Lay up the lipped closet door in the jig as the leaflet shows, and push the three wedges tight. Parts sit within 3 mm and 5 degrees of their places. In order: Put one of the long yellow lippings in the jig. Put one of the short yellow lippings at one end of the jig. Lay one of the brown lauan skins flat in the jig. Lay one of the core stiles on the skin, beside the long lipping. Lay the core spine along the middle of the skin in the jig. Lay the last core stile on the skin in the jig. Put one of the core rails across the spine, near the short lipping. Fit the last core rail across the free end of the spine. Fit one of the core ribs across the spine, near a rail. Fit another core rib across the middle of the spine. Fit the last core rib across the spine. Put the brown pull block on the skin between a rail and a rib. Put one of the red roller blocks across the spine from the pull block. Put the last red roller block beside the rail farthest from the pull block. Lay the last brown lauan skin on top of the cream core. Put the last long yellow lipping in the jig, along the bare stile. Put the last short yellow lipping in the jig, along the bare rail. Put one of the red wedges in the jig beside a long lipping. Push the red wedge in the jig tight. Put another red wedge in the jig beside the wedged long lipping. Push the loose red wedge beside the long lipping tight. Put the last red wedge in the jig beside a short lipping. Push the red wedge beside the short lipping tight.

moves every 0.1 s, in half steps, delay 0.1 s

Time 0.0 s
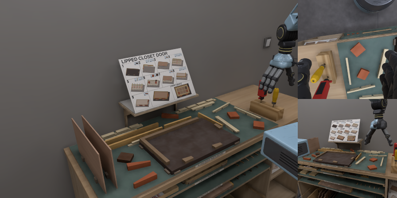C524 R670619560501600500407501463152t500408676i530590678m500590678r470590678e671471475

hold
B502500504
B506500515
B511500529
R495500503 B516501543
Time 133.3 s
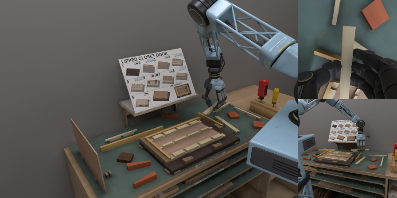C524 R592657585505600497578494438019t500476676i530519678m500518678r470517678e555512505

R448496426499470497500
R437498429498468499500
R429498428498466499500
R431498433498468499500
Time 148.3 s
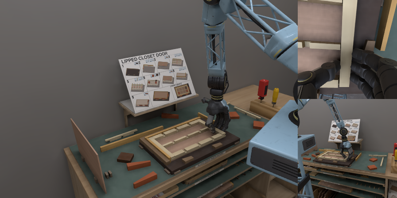C524 R586670540507600504583492555018t500475676i530517678m500516678r470515678e564493498

R493500496
hold
R500500500t500518493i500489496m500490496r500491496
Rt500506498i500496499m500496499r500497499
Rt500499500i500501500m500501500r500501500
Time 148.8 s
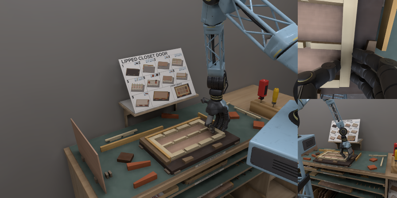C524 R585670540507600504583492555018t500475676i530517678m500516678r470516678e564493498

hold
Rt500499500i500501500m500501500
Rr500501500
Rt500497500i500502500m500502500r500503500
Rt500494499i500507499m500508499r500508499
Rt500494500i500509499m500509499r500509500
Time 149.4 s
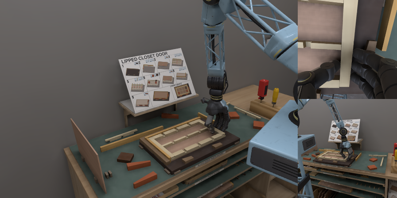C524 R585670540507600504583492555023t500473676i530519679m500519679r470518678e564493498

Rt500497500i500506500m500507500r500506500
Ri500503500m500503500
Rt500502500r500501500
Rt500503500
hold
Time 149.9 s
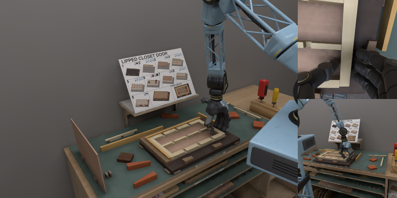C524 R585670540507600504583492555036t500468676i530527678m500527678r470526678e564493498

Rt500502500
R500496500i500498500m500499500r500498500
R503474503t500504500i500496500m500496500r500496500
R510452509t500504500
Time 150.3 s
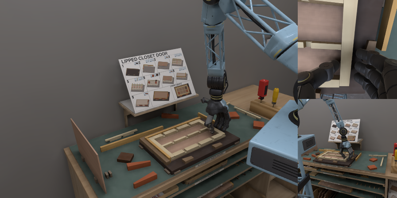C524 R585669540507600504583492555033t500471676i530526678m500526678r470526678e564493497

R524450523500502500500t500502500i500499500m500499500r500499500
R538462538t500509498i500495499m500496499r500495499
R550482548t500502500i500499500m500499500r500499500
R556498548t500506498i500497499m500497499r500496499
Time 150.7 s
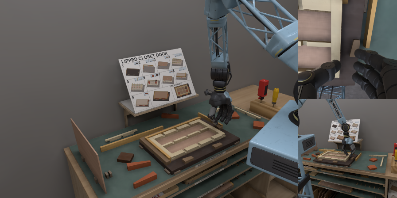C524 R591660546507600504583492555024t500476675i530522678m500523678r470522678e565488494

R560506549500502500500t500498501i500501501m500501501r500501501e526522536
R562508554
R567510560500502500500m500501501
R572510562r500501500
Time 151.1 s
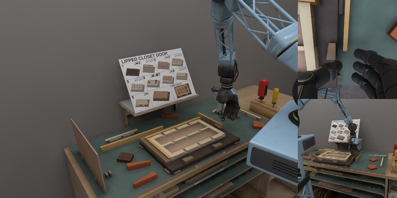C524 R604661557507600503584492554023t500476675i530522678m500523678r470522678e571491501

R569510558
R563510552
R567510558502502501500
R574510564
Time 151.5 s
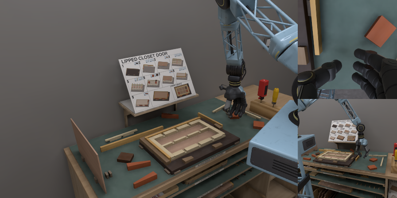C524 R618663569507600503584493553024t500476676i530523679m500523678r470522678e579498510

R572510564
R566508555501502498500
R567506558
R575508567
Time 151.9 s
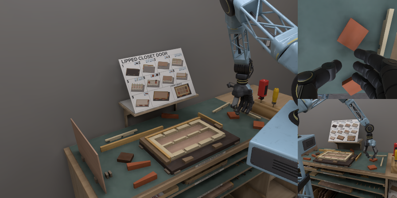C524 R633665582508600503585492552024t500476676i530523679m500523678r470522678e588505518

R574506564e544542533
R562506554e537538527
R549510543e534534524
R541514535502502501500e529532520
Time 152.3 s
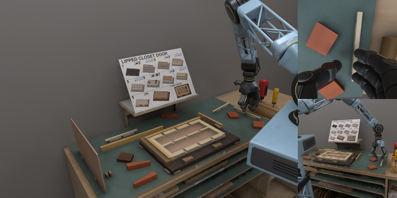C524 R648667595508600502585492552024t500476676i530523679m500523678r470522678e597514525

R525512521
hold
hold
hold
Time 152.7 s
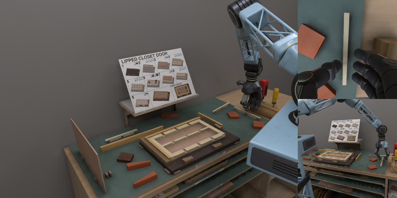C524 R652669599507600502586493551024t500476676i530523679m500523678r470522678e601519528

hold
R501520496
R502540494501498498500
R502546494
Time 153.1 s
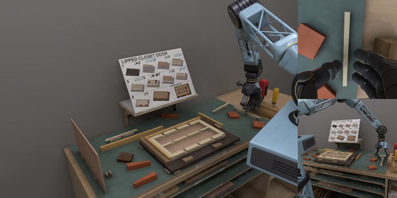C524 R652672598507600503586492551024t500476676i530523679m500523678r470522678e601519529

R501538498
R501522496
R501506498
Rt500503501i500495500m500496500r500496500
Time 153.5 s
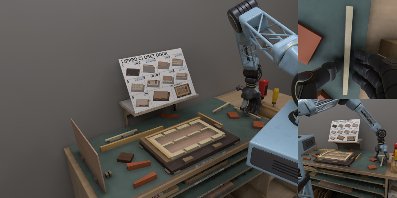C524 R652678598508600503585492552024t500476675i530523679m500523678r470522678e602524530

Rt500504501i500494500m500494500r500495500
Ri500494500r500495500
Rt500505500i500494500m500494500r500494500
Rt500506500i500494500m500494500r500494500
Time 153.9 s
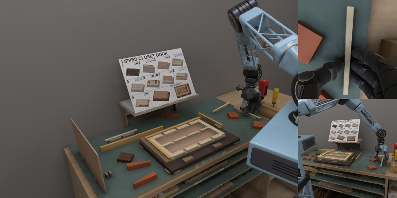C524 R652678598507600503585492552017t500478676i530518679m500518678r470518678e602524530

Ri500494500m500494500r500494500
Rt500506500i500494500m500494500r500494500
Rt500502499i500493499m500494499r500494499
Rt500505498i500497499m500498499r500498499
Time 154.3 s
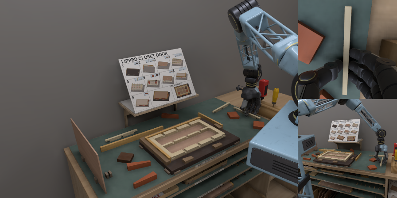C524 R652677598507600503585492552010t500479677i530512679m500512679r470512679e602524530

Rt500511496i500496498m500496498r500497498
Rt500517493i500494496m500495497r500495497
Rt500518493i500493497m500494497r500493497
Ri500493497m500493497
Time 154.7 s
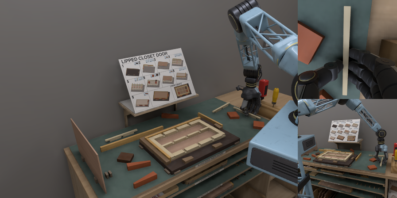C524 R652678598507600503585492552008t500480676i530510678m500511678r470512678e602524530

hold
Ri500492497
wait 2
R494478494
R483454486
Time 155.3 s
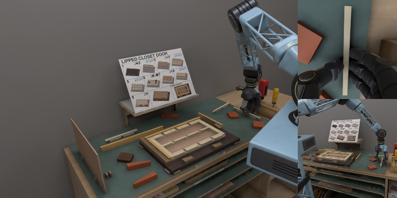C524 R652678598507600503585492552007t500481676i530511678m500511678r470512678e602524530

R462444475
R445452461
R435462454
R430470450
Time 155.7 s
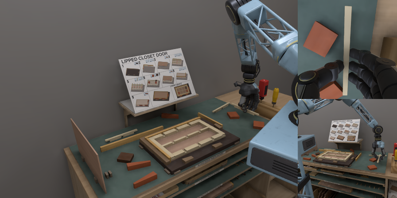C524 R647669594508600504585492552007t500481676i530511679m500511678r470512678e596513525

R429478447
R430484450
R429488447497500501500e452470465
R428490445e450472465
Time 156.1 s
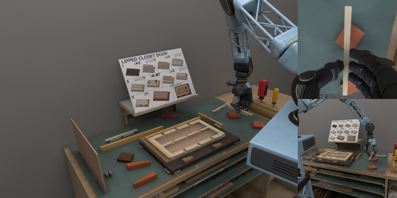C524 R630663582508600504585491552007t500481676i530511679m500511678r470512678e587504517

R429492447e455474464
R434492451t500514495i500491496m500492497r500492497e461476466
R431492448e460476462
R426490444e455476458
